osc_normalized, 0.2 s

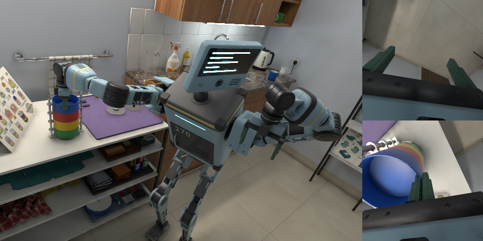R 417 -576 209, 0 0 -100, 63 77 0, 3. L 305 341 425, 0 0 -100, 0 100 0, 110. Base. Camera 1134 427 921, -78 -38 -50, -53 82 20

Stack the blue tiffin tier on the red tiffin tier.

[0.001, 0.000, -0.006, 0.004, -0.002, 0.000, 0.73, 0.000, 0.000, 0.000, 0.000, 0.000, 0.000, -1.00, 0.000, 0.000, 0.000]
